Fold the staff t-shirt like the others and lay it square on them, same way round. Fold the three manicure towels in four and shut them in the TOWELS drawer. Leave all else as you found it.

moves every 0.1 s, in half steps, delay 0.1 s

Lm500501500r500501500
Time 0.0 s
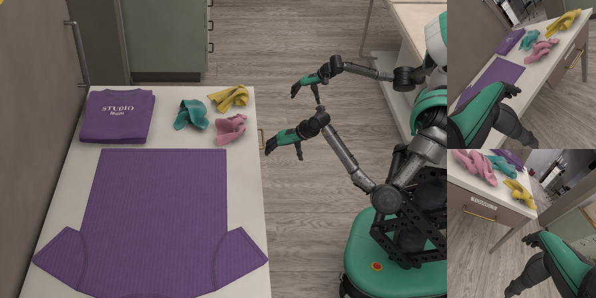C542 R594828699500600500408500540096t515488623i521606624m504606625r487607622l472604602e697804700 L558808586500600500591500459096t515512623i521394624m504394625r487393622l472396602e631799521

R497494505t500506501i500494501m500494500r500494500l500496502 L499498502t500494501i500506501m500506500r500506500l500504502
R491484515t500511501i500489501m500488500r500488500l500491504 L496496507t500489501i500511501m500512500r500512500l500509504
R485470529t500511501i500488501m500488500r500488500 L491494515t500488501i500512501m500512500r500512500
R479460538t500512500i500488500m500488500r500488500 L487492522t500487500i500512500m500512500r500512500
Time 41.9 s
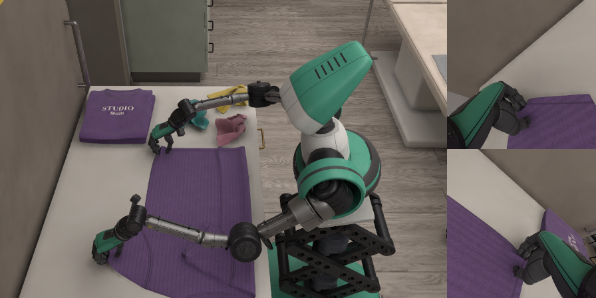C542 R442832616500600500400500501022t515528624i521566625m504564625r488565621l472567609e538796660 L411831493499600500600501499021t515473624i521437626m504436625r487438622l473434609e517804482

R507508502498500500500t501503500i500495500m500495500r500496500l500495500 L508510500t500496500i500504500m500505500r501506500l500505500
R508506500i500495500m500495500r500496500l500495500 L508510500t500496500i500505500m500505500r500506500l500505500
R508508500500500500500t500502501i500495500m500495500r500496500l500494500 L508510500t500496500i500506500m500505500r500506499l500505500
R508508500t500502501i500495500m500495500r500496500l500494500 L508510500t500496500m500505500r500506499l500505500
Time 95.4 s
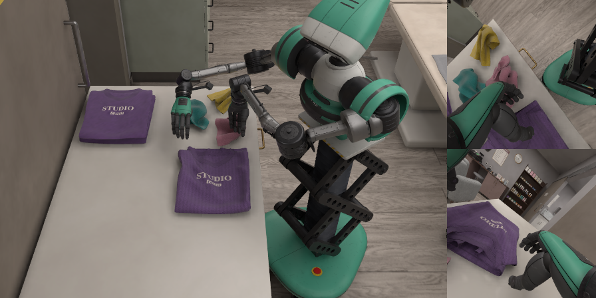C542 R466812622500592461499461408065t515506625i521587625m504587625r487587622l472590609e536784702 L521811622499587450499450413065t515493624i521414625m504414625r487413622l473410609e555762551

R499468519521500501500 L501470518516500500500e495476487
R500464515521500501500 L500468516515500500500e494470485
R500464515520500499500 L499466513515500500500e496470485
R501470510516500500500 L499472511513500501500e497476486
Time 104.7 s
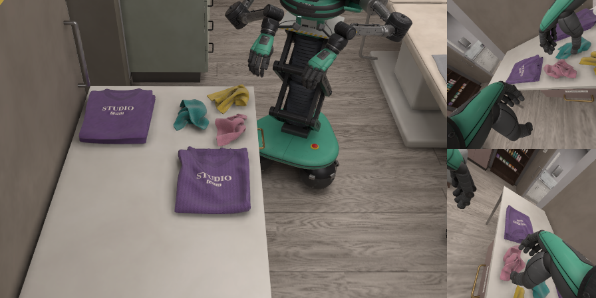C542 R540773672497600493460493409049t515515625i521579625m504580625r487580622l473582609e518763766 L586773651494600496580507559050t515485624i521421625m504421625r488420622l473418609e677747712

B477461527
B479465525
B482469522
B484473519
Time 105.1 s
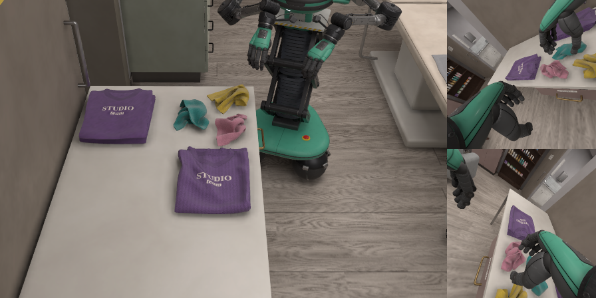C542 R539773683498600493468493406049t515515625i521579625m504580625r487580622l473582609e510763775 L587773666495600495575507566050t515485624i521421625m504421625r488420622l473418609e673747734

B486477516
B489482512
B493487509
B496493505
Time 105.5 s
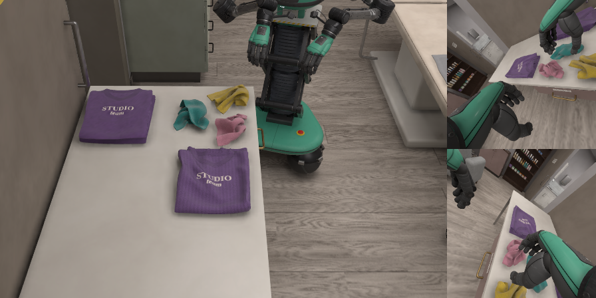C542 R539773689498600493472493404049t515515625i521579625m504580625r487580622l473582609e505763779 L587773675495600495572507569050t515485624i521421625m504421625r488420622l473418609e669747747

B498496502
B501494503
B504485507
B507473511
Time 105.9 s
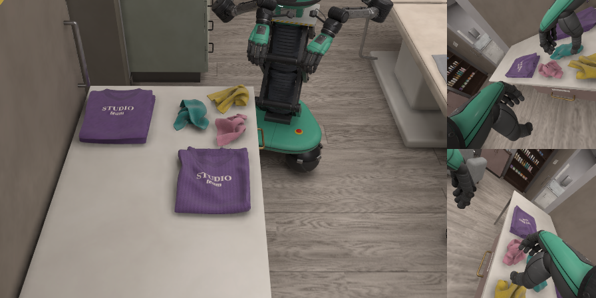C542 R539773690498600493474493404049t515515625i521579625m504580625r487580622l473582609e503763780 L587773676495600495571507570050t515485624i521421625m504421625r488420622l473418609e668747749

B509463514
B512455518
B514448521
B516442524
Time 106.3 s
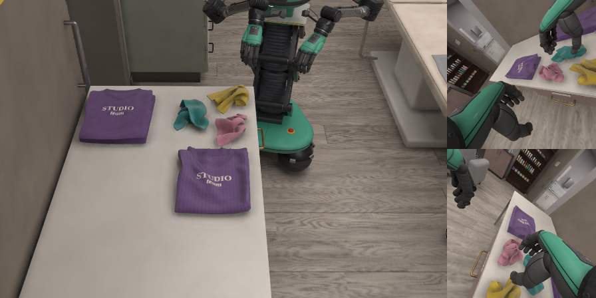C542 R530773688498600493477493403049t515515625i521579625m504580625r487580622l473582609e491763777 L579773677495600495568507573050t515485624i521421625m504421625r488420622l473418609e657747753

B517438526
B518435527
B518433527
B518434527
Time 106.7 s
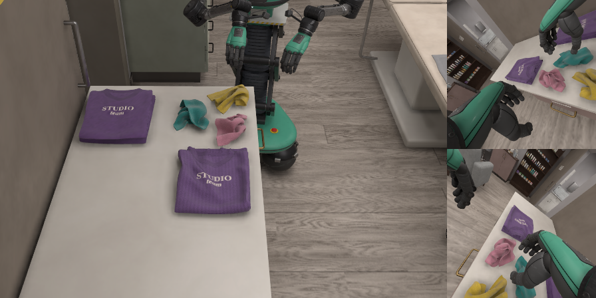C542 R514773684499600493485493401049t515515625i521579625m504580625r487580622l473582609e469763769 L564773676496600495562507578050t515485624i521421625m504421625r488420622l473418609e636747758

B517436527
B516440525
B515445523
B513452520
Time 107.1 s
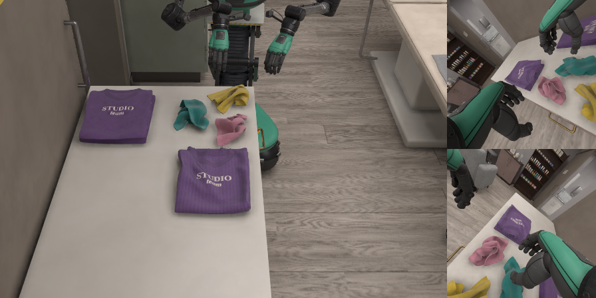C542 R498773678499600493493493401049t515515625i521579625m504580625r487580622l473582609e446763760 L548773674496600494556507583050t515485624i521421625m504421625r488420622l473418609e614747762

B510459517
B508468513
B506478509
B503488505
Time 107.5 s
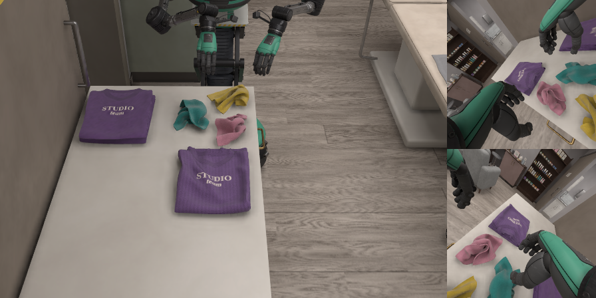C542 R487773674500600493498493400049t515515625i521579625m504580625r487580622l473582609e432763753 L537773673497600494552507585050t515485624i521421625m504421625r488420622l473418609e599747764

B502495501
B507496500
B514492500
B522487500
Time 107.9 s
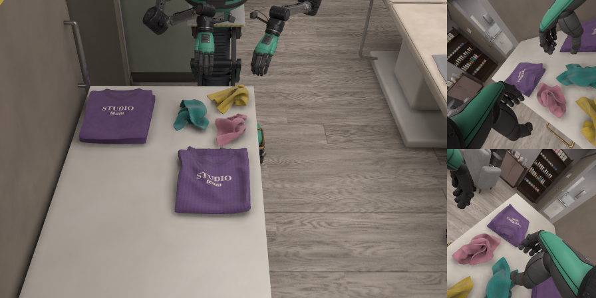C542 R486772673500600493499493400049t515515625i521579625m504580625r487580622l473582609e428763751 L536772672496600494551507586050t515485624i521421625m504421625r488420622l473418609e596747763

B527483500
B531480500
B533479500
B533480500
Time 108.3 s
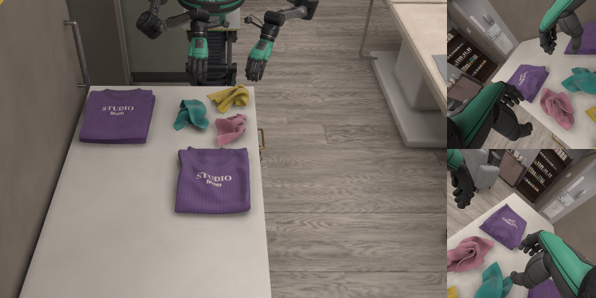C542 R479773661500600493499493400049t515515625i521579625m504580625r487580622l473582609e422763740 L529773660497600494551507586050t515485624i521421625m504421625r488420622l473418609e589747752

B530482500
B526484500
B520488500
B514492500
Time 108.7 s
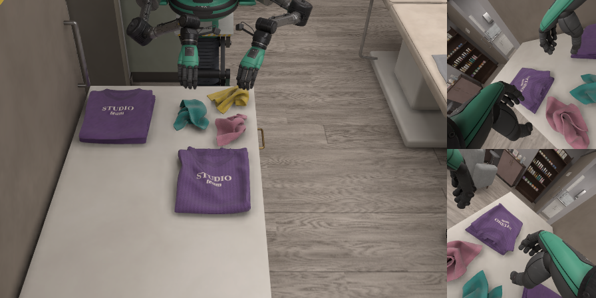C542 R471773648500600493499493400049t515515625i521579625m504580625r487580622l473582609e414763727 L521773647497600494551507586050t515485624i521421625m504421625r488420622l473418609e581747739

hold
hold
hold
hold
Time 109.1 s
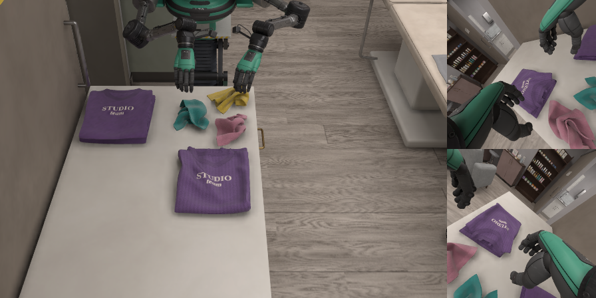C542 R468773645500600493499493400049t515515625i521579625m504580625r487580622l473582609e411763723 L518773644497600494551507586050t515485624i521421625m504421625r488420622l473418609e579747736

hold
hold
R500504498 L500504498
R500514502e508524500 L500514502e497530495
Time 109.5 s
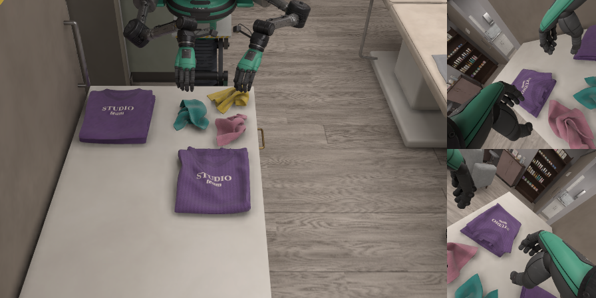C542 R469773645500600493499493400049t515515625i521579625m504580625r487580622l473582609e412763724 L519773644497600494551507586050t515485624i521421625m504421625r488420622l473418609e579747736

R500528502e514550498 L500530502e494558491
R500546500502500500500e515566496 L500548500502500500500e493576489
R499554496e514570497 L499554496e495576489
R499552496e511568495 L500554498e498572490
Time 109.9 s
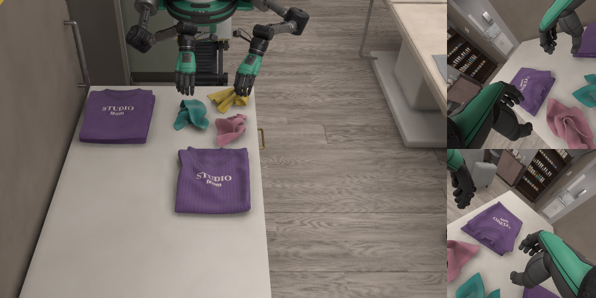C542 R469779645500600493499493400049t515515625i521579625m504580625r487580622l473582609e414772723 L519779644496600494551507586050t515485624i521421625m504421625r488420622l473418609e578757735

R500544500e510562491 L500544500e499564490
R500538502e508558490 L500538502e499560490
R500538502e508558490 L500540500502500500500e499560490
R500540500e510558489 L500540500e499560488
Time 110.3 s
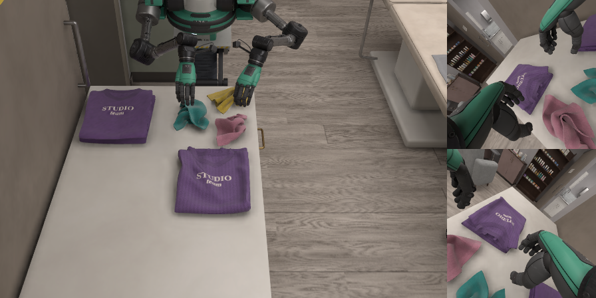C542 R469790645500600493499493400049t515515625i521579625m504580625r487580622l473582609e415786722 L519790644497600495551506586050t515485624i521421625m504421625r488420622l473418609e578772733

R500538500e509558487 L500538500e501560489
R500542500e509560487 L498540500e501564489
R500540500e512562489 L500540502e501566489
R499538502e514562488 L499538502e499566488
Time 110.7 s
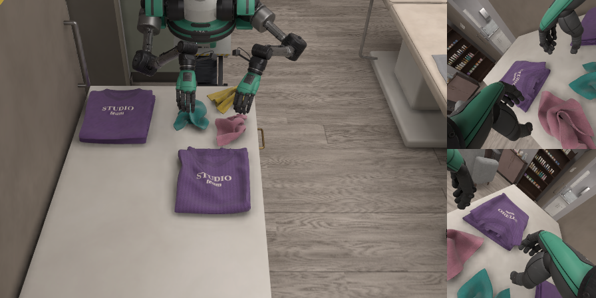C542 R469799645500600493499493400049t515515625i521579625m504580625r487580622l473582609e417799720 L519799644497600495551506586050t515485624i521421625m504421625r488420622l473418609e578785730

R501530504e515558486 L500530502498500500500e498562486
R500518502e518552483 L499518502e497558482
R500502502e518530489 L499504502e495538487
Re510510498 L500496502e494514493
